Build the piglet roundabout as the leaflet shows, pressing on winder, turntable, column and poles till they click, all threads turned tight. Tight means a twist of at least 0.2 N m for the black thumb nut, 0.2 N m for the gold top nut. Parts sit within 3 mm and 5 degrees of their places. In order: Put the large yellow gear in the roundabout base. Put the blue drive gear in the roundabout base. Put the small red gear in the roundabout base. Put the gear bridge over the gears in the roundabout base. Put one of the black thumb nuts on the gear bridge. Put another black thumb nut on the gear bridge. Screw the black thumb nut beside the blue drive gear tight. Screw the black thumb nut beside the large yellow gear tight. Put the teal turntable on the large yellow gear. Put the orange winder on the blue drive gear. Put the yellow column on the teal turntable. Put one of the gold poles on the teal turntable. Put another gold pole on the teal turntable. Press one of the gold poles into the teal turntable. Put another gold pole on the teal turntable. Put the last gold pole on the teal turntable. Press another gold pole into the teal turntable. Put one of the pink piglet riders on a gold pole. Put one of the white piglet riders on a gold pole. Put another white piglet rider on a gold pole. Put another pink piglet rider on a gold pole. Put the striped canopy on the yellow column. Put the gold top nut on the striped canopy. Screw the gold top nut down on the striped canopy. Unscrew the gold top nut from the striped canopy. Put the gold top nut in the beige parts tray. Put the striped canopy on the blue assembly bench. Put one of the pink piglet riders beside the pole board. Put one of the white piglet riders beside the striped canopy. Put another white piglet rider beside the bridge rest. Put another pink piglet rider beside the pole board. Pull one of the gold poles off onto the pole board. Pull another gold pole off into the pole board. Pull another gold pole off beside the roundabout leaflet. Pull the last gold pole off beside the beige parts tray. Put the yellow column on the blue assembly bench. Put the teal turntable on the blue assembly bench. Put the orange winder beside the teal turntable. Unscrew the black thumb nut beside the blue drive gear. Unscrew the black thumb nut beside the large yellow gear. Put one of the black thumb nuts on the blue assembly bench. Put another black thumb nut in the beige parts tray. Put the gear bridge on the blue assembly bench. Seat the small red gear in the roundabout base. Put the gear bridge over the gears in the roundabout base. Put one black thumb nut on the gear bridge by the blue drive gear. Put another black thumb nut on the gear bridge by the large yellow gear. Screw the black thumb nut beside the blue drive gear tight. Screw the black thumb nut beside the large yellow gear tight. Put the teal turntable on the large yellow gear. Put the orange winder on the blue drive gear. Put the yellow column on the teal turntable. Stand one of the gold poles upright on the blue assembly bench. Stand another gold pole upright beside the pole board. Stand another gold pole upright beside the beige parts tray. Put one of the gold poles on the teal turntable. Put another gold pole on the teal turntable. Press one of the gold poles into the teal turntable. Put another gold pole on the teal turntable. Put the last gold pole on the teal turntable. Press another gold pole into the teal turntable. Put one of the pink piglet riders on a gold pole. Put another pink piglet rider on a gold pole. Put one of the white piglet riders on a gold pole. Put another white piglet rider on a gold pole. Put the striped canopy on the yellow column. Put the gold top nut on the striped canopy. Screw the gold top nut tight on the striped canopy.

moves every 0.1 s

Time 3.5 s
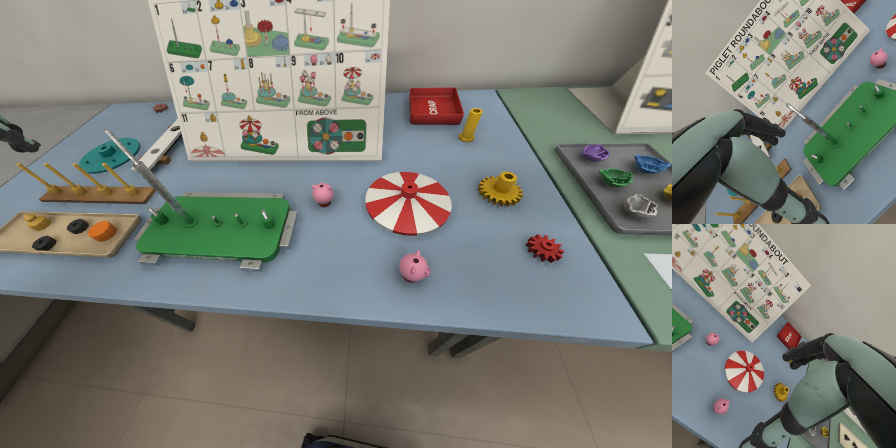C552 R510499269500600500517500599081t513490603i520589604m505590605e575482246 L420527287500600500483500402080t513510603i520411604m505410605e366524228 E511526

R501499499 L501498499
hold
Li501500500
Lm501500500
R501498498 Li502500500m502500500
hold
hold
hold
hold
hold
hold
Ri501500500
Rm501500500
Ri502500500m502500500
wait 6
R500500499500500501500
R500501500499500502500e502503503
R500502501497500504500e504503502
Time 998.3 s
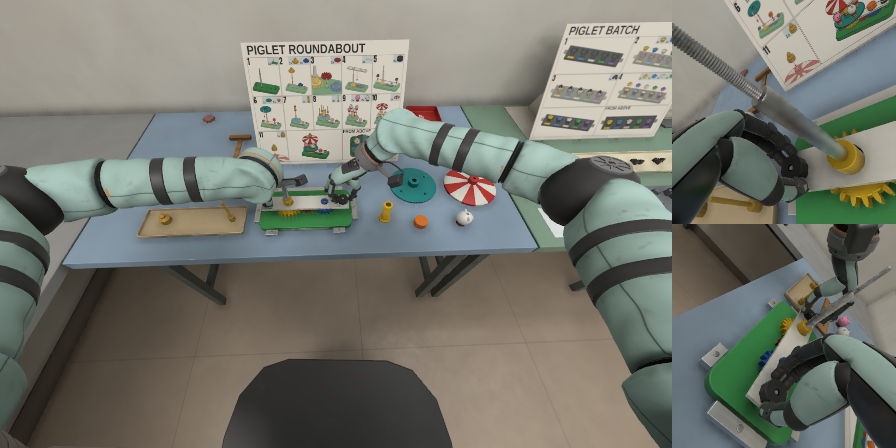C557 R504616344501600500400501504023t513521604i520557605m505556606e580559298 L457616342500600500548500412022t512478605i520443606m505443606e401557293 E501546

R501499499501540499500t501515496i499494499m500494497 L500499499500528500500t501488497i499506498m500507497
R501498498501548500500t502522492i498490497m500489495 L500498498500533500500t502479493i498511497m500511496
R500498497500547501500t502522492i499489496m500489495 L500498498500533500500t502476491i498512496m500513495
R500499498500546501500t503523492i498487496m500487495e497499501 L500498499500534499500t500476491i498513496m500514495
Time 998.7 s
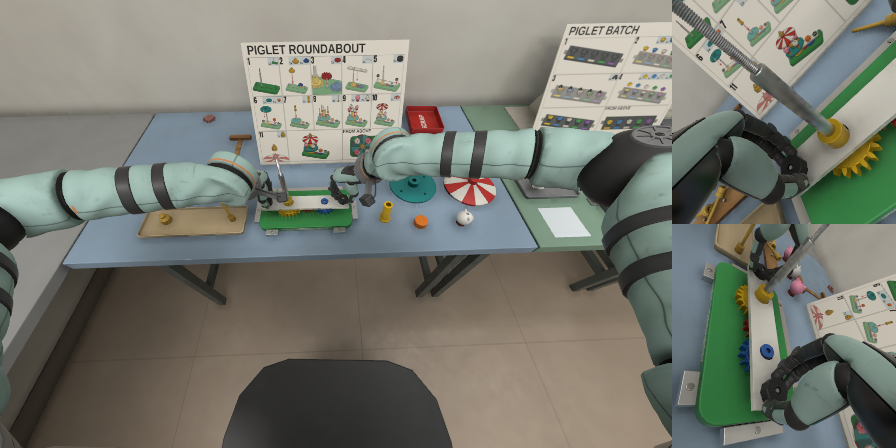C557 R504616343501600499426501567019t511524604i520556605m505556605e585549298 L457616342499600500501500400018t515476604i520445605m505445605e392557287 E501546

R500498498500550500500t504522492 L500498499500536499500t499477491
R500497499501554500500 L501498499500537500500
R500498499501555500500m499487495 L501499499500536500500m500512495
R500498499501544500500 L500499498499535499500
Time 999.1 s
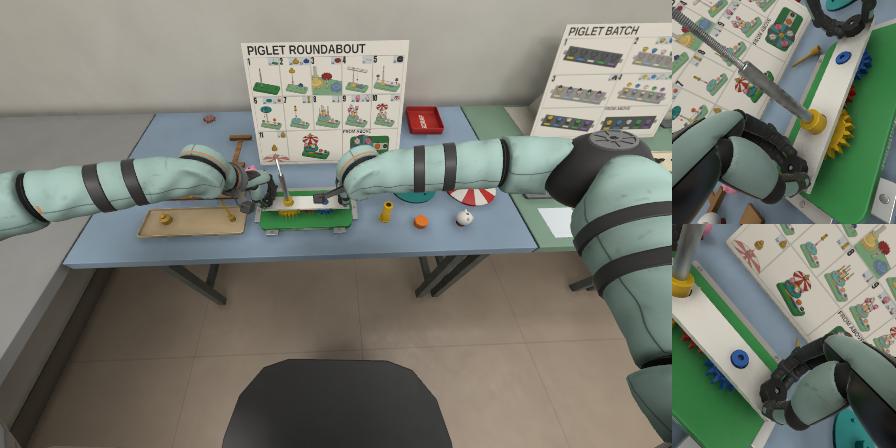C557 R504616344499600499495501600019t511524604i520555605m506555605e577552300 L457616342499600500449500414018t517476604i519445605m505445605e386554281 E501546

R500497499501522499500 L501499498499534499500t496477491
Rt506521493i499490497m499489496 L501498499500534500500
Rt507520493i499492498 L501498498500535500500
Rt505519494i499493498m499490496 L502498498500529500500t492477491
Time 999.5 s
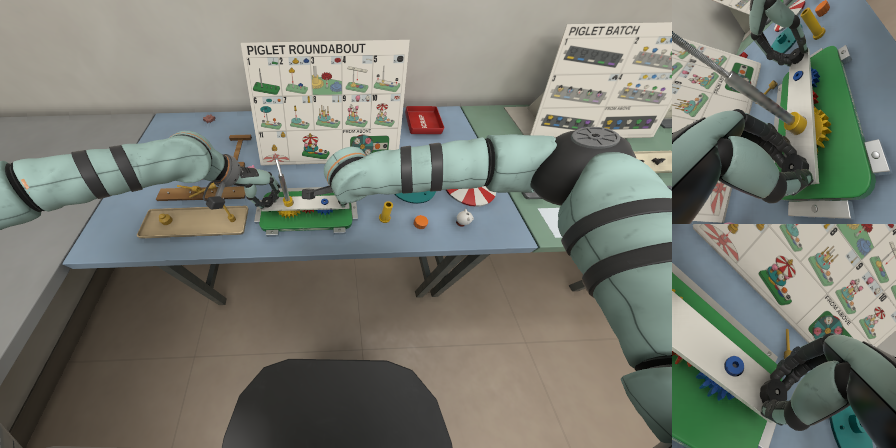C557 R504616343500600499506501600019t512523604i520555605m505555605e573551301 L457616342500600500414500449017t520475604i519444605m505446605e386551281 E501546

Rt505518494 L502498498501515500500
Rt504517495i499494498m500491497 Lt489477490i499512496
Rt505516495
Lt487477490
hold
Rt505517495i498493498m499490496
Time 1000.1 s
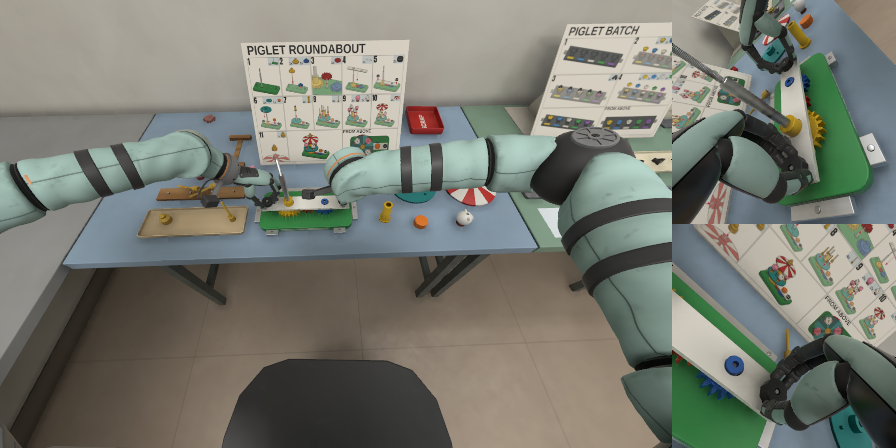C557 R504616344500600500506500600020t512523604i520555605m505556605e573551301 L457616342500600501411500455017t520475604i520446605m505446605e386553282 E501546

Rt505518494i498492498
R500497499t505519494m499489496 L501497498
R501497499500501500500
R501497499 Lt486477490i499511496
hold
Rt504515496i499494498m500492497
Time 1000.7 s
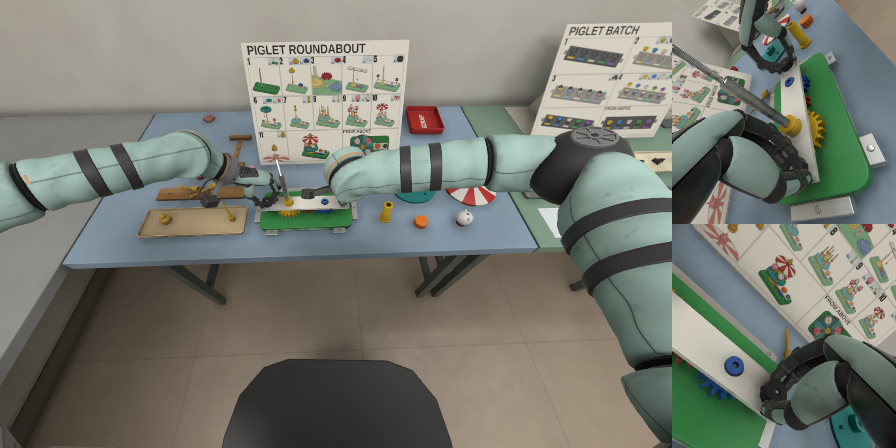C557 R504616343500600499507501600019t512523604i520555605m505556606e573551301 L457616342500600501411500455017t519475604i521446605m504446605e386553282 E501546

R501497499500498500500t502506499i500498499m500497499 Li498509497
R501497499500493500500t500499500i500501500m500501500
R501497499500476500500t500499500
R501498498500458500500t500499500i500502500m500502500e528501493
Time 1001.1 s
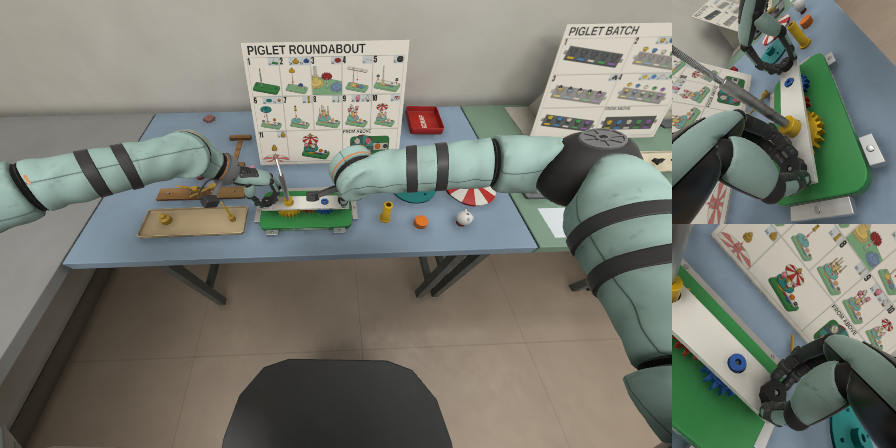C557 R504616344501600499489501599023t512521605i520556605m505557606e576552300 L457616342500600501411500455016t518475604i520446605m505445606e387553282 E501546

R501498498500449501500t500499500i500502500m500503500
R501499498499447501500t500496500i500504500m500504500
R502499499500450501500t500497500m500504500
R501498500500453501500m500502500
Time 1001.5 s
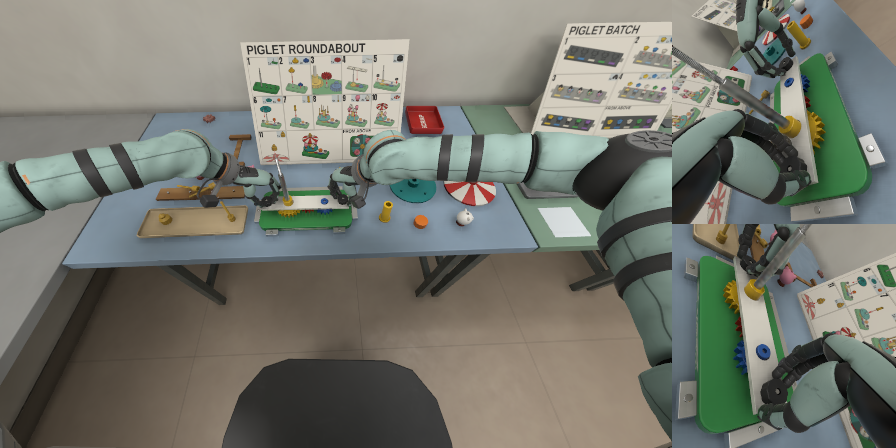C557 R504616343502600499423502564029t512518605i520560605m505561606e585550298 L457616342500600501411500455017t518475604i520446605m505445606e386553282 E501546

R501498501500453501500
R500497500500450502500
R500498498500461502500
R499498498500482502500
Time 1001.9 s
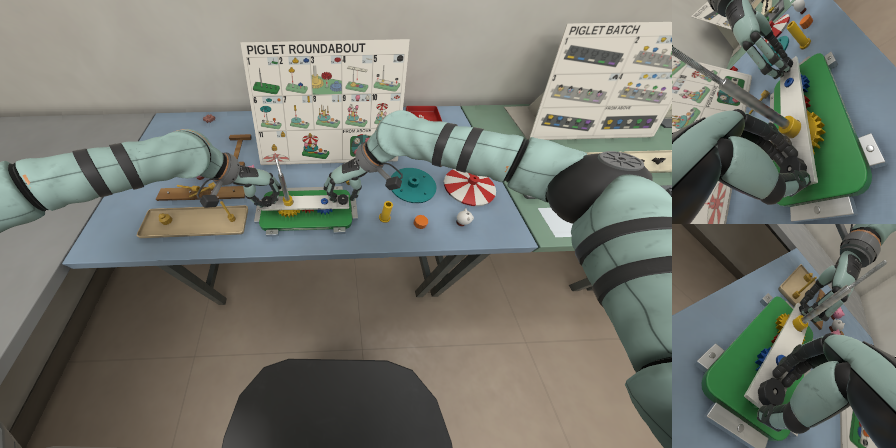C557 R504615344501600501400501502031t512518605i520561605m505561606e581558298 L457616342500600501411500455017t517475604i520446605m505445606e386553281 E501546

R500498498
hold
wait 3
R501499499
hold
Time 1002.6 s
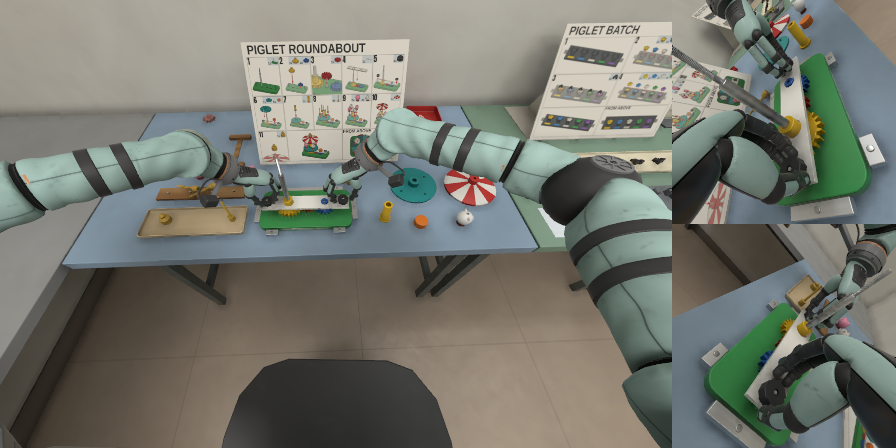C557 R504615344500600501400500498031t512518605i520561605m505561606e581559298 L457616342500600501411500455017t517475604i520446605m505445606e386553282 E501546

hold
Rt500502500i500499500m501498500
R500499498499500500500t500506500i500495500m501494500
hold
R501499498t500505500i500495500m500494499
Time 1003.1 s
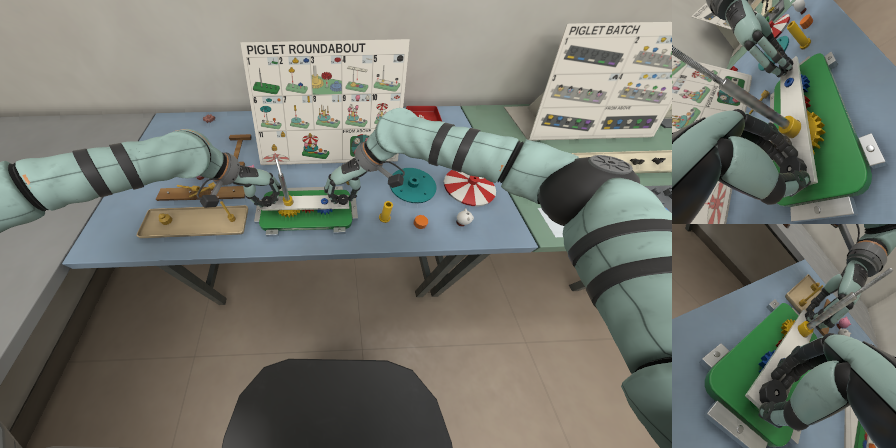C557 R504616343500600500400500498023t512521605i520557605m506557606e580559298 L457616342500600501411500455017t517475604i520446605m505445606e386553282 E501546

R501499498500503500500t501500500i500495500m500494500
R501499498500516500500i500495500m500499500
R501499498500530499500t501507498i499498499m500497498
R502499499500537500500t502518495i499495498m499493496
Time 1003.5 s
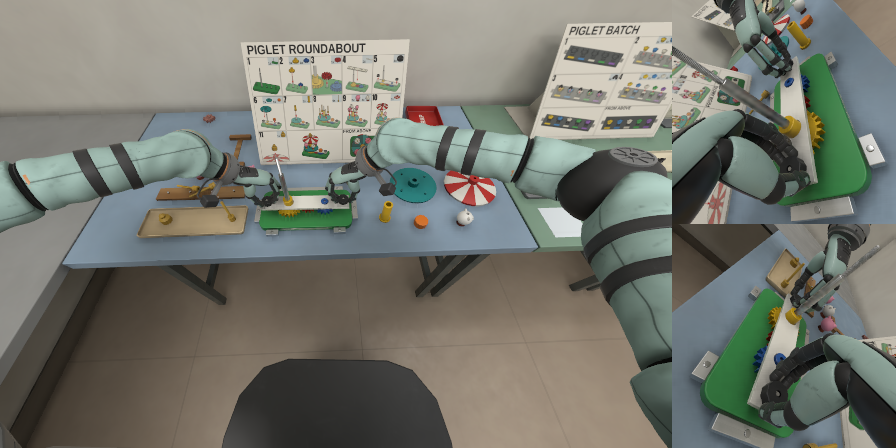C557 R504616343501600499404501529021t512522605i520554605m506556606e584556298 L457616342500600501411500455017t517475604i520446605m505445606e386553282 E501546

R502498499501538500500t503526491i498491497m499488495
R501498499500538500500t503525491i498489497m499487495
R501498499500538500500t505524491i498489496m499485494
R501498500500537500500t508524492i498491497
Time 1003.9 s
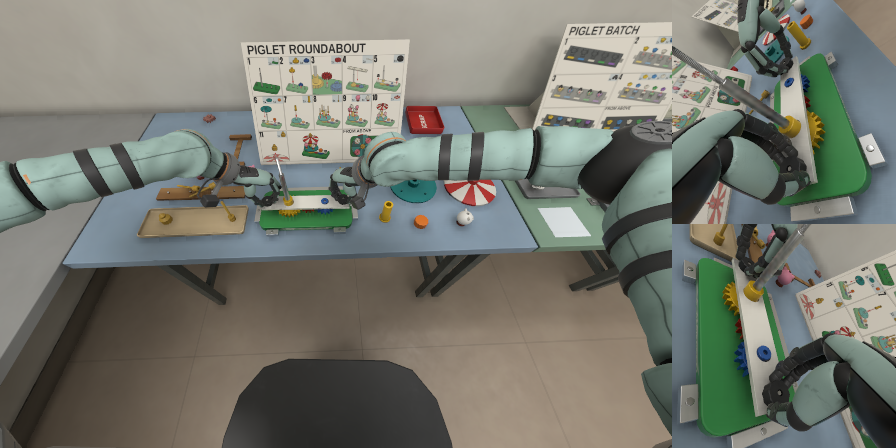C557 R504616343500600499435501576017t506525603i521552605m506557605e585548298 L457616342500600501411500455017t517475604i520446605m505444606e387553282 E501546

R502498500501535500500t511523492
R502498500501535500500
R502498500500536500500t514523492m499484494
R502498500500535500500e476498506
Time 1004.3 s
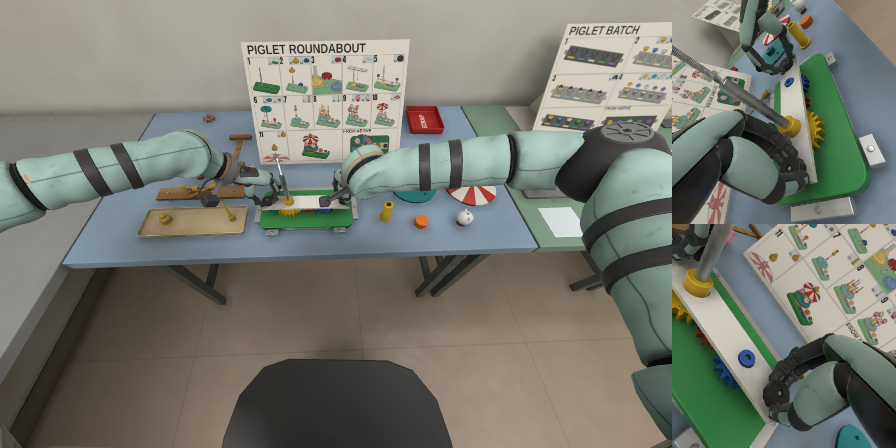C557 R504616343499600499482500598017t504525603i521553605m506556606e579549300 L457616342500600501411500455017t517475604i520446605m505444606e387553282 E501546

R502498499500533500500t516523491i497491496
R501498498500521500500
R500498498500508499500t516524491i497489496
hold
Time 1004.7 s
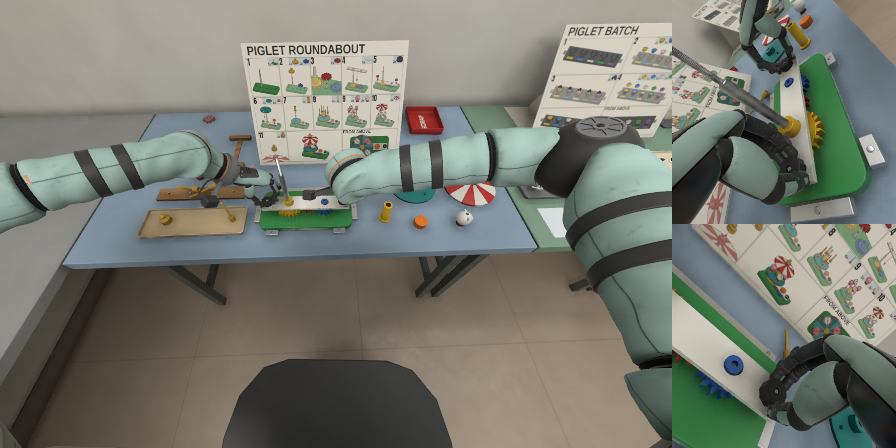C557 R504616344500600500507500600017t506525604i521554605m506555605e572548302 L457616342500600501411500455017t517475604i520446605m505444606e386553282 E501546

hold
R499498498499497500500t513518494i498491497m499490496 L501498499500498500500t495484495i499506499m501511496
R499498498499492500500t505506499i499497499m500497499 L501498499500493500500t497494499i500502500m500504499
R499498497499478501500t500499500i500501500m500501500 L500498499499478501500t500501500i500499500m500499500
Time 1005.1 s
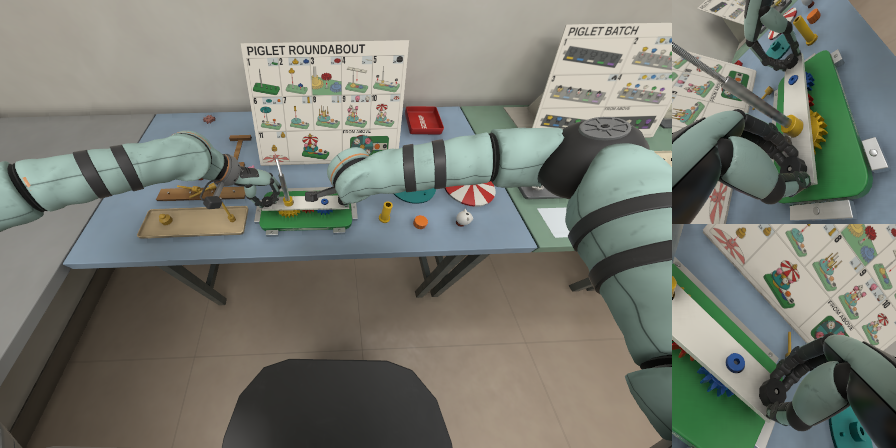C557 R504616344500600500496500600018t506524604i521555605m505555606e573548301 L457616342500600500416500446018t517476604i521446605m505444606e386552282 E501546

R499498497499462501500i500501500m500501500 L500499498499463501500
R500499498500454500500t499498500i500501500m500501500 L501499498500455500500t500501500i499498500m500498500
R500499498500451500500t499498500i500501500m500502500 L500498498501451500500t500502500i499498500m500498500
R500499498499452501500t500494500i500504500m501505500 L500498499501452500500t500505500i500495500m500497500
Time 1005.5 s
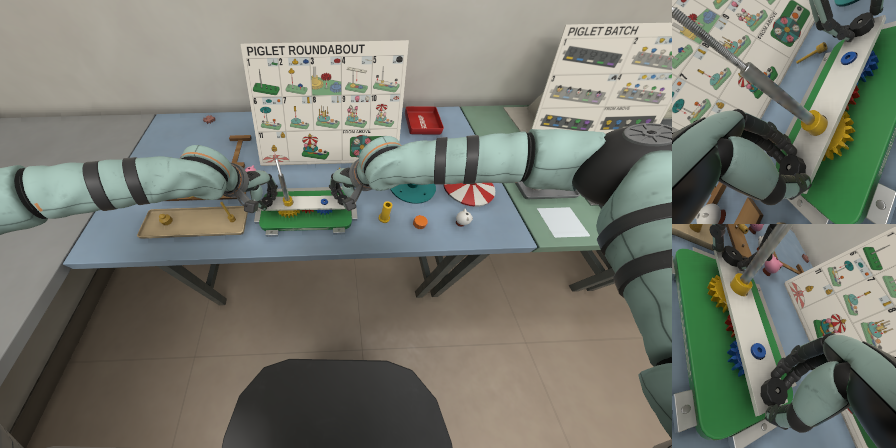C557 R504616343502600499433502574023t506522604i521558605m505558606e583549299 L457616342500600499469499405024t516477604i521442605m505440606e386551282 E501546

R500499499499455501500t504495500i499506499m501505499 L500498500501454500500t498505500i500495500m500498499
R500498500500466501500t505496501i499504500m501505500 L500498499501466500500t497504500i499496500
R499498499500484502500t505499500i499501500 L501499499501484500500i499499500m500500499
Ri500499500m499500500 Lt498501500
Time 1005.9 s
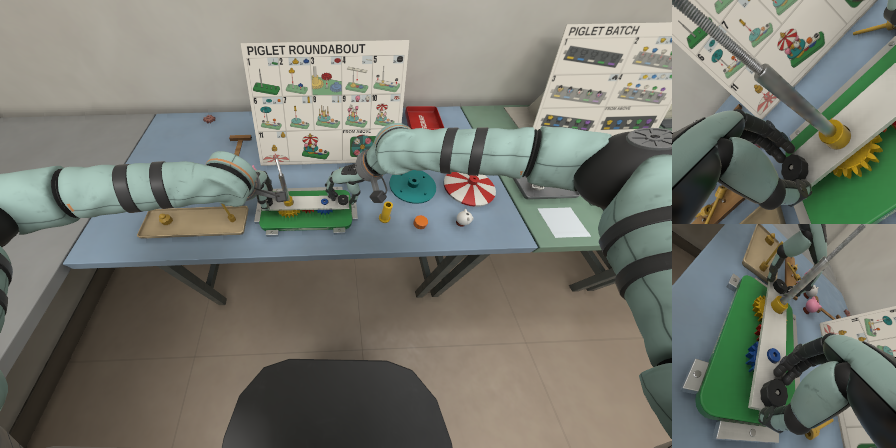C557 R504616343500600500409500542032t511518604i520562605m506563605e584550298 L457616342500600501509501400031t514482604i520438605m505438605e392555287 E501546

R500498498t502500500m499498500 Li500501500
Ri500499500
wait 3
L500499499
hold
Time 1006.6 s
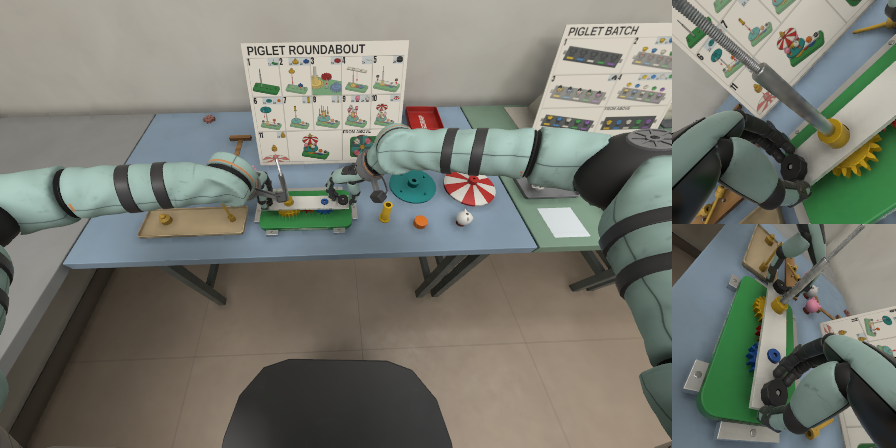C557 R504616343500600499410500543031t512517604i520561605m505561605e585550298 L457616342500600500508500400031t513482604i520439605m505439605e392555287 E501546

hold
hold
R500497499t501505500i500496500m500495500 Lt500496500i500505500m501505500
L501497500
Ri500496500m500495500 Lt500496500i500505500
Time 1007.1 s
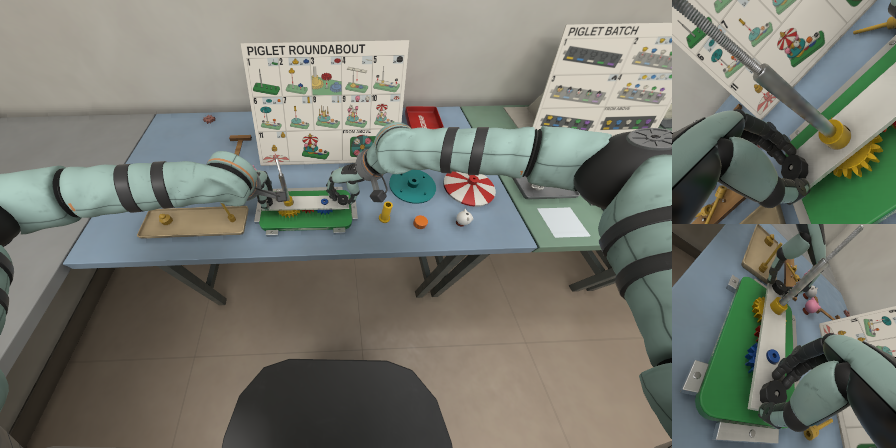C557 R504616343500600499410500543024t513521604i520558605m505557605e585550298 L457616342500600500508500400024t513479604i520443605m506442605e392555287 E501546

R501498499501503500500t500504500i500496500m500495500 L500498499499503501500t499496500i500505500m499500500
R501499499500518500500t500499500i500496500m500500499e499493501 L500499499499518501500t499496500i500503500m500499500
R501499498500534499500i500496500m500500499 L500499499500534500500t500497499m500503499e485493488
R500499498500538499500t501508498i499497499m500495498 L499498499500538499500t501487497i499506498m500508498
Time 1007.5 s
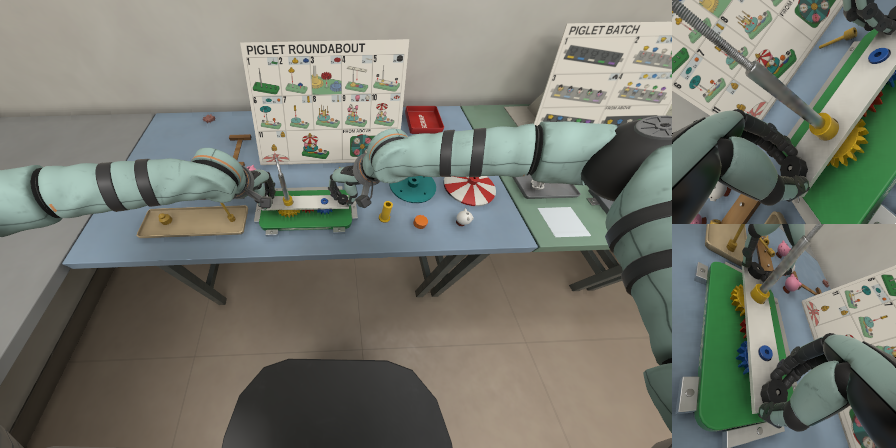C557 R504616343501600499429501570024t513521604i520556606m505558605e584546298 L457616342499600499475499403022t514477604i520444606m506443605e389553284 E501546

R500498499501536500500t502518495i499492498m500489497 L499498499500537500500t501479492i498511496m499512496
R501498500501535500500t502525491i498489496m499486495 L500499499500535500500t500477491i498514495
R502498500501535500500t503521493i499491497m499487495 L501498499500535499500t499477491i498515495m500511496
R502498499501535500500t505522492i498492497m499486494 L501498499500535499500
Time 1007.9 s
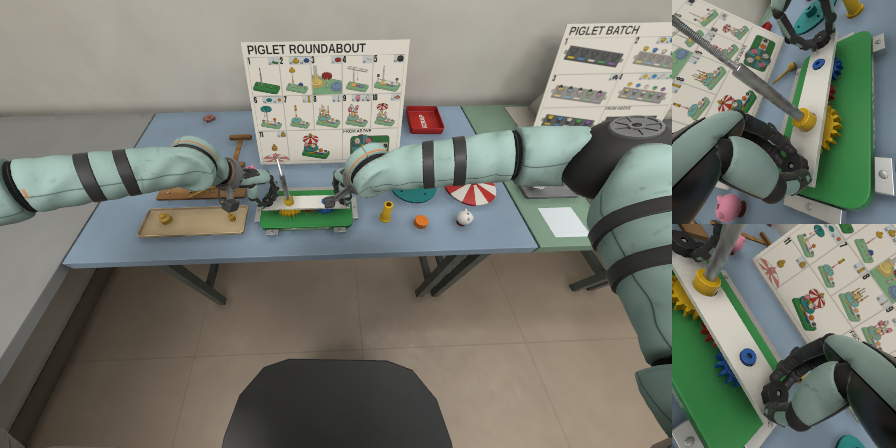C557 R504616343500600500474500597018t508524604i521553605m505556605e579547300 L457616342499600499429499430017t520474604i520444605m504446605e386549282 E501546

R501498499500533500500t508523492i498492497 L501498499500533500500t494479492i498516495
R502498499500521500500t510522492 L502497498501521500500t491479492
R503498499501508500500t512522492m499485494 L502497498501508500500
Lt488480492
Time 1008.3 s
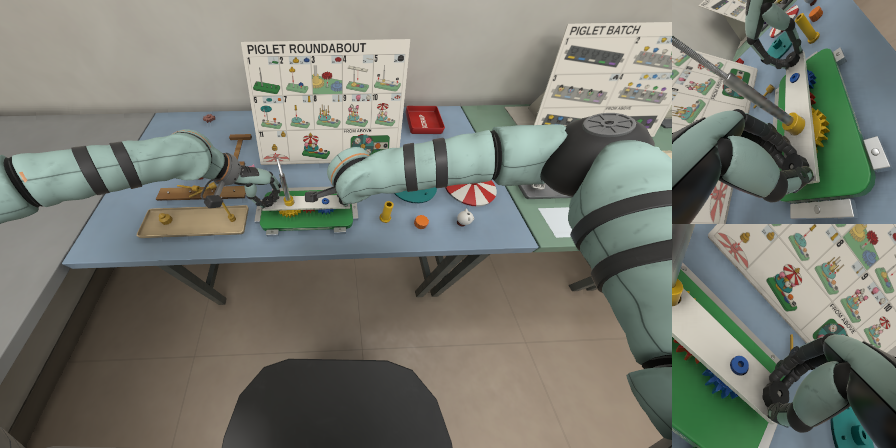C557 R504616343500600501499499600017t505525603i521552604m506557606e574547301 L457616342500600500414500449016t522474604i519444605m505446605e387550282 E501546

Rt514522492
Rt512518494i498494498m499487495 Lt492483494i499512496m500507497
Rt505507499i499498500m500495499 Lt495494498i500505499m500503499
Rt500499500i500501500m500501500 Lt500501500i500499500m500499500
Rt500499500i500501500 Li500499500
R502498499499501500500t500498500i500502500m500501500 Lt499502500i500498500m500498500
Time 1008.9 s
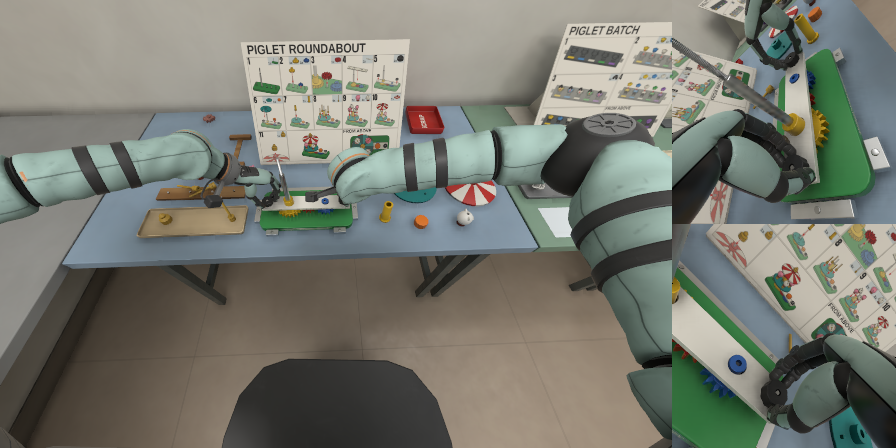C557 R504616343500600501499499600021t505523603i522555605m506558606e573547301 L457616342500600500414500450020t523476604i519442606m504445605e387550282 E501546

R501498499t500498500i499501500m500502500 Lt499502500i500498500m500498500
Rt501494500i499504500m500505500 Lt498505500i500495500m500495500
Rt504490501i500511500m500509500 Lt494506501i500497500m501495500
Rt506491501i499511500m500506499 Lt493505501
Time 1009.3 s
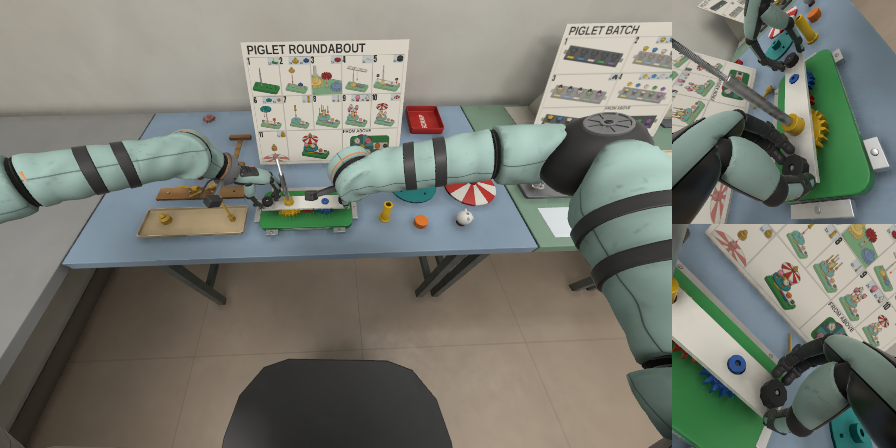C557 R504615344500600500500500600035t507516604i521562605m506565606e573547302 L457616342500600500413500450029t519481604i519439606m505440605e387550282 E501546

Ri499507500 Lt493503500
Rt504498500 Li501500500m500499500
Lt497501500
hold
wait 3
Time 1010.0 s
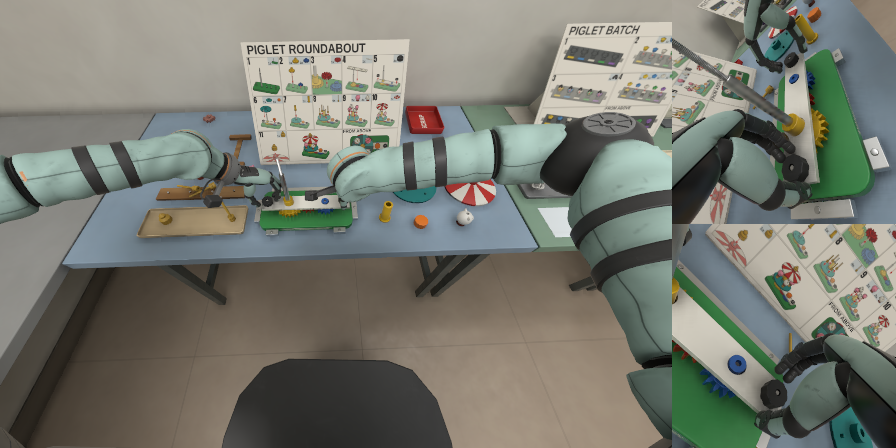C557 R504615343500600500500500600041t512513604i520566605m506566605e573547302 L457616342500600500413500450032t513483604i520439606m505439605e387550282 E501546

R501496499 L500496499
R501486499 L500487499
R503475499 L500477498
R517478505500497503500 L492474490500498500500
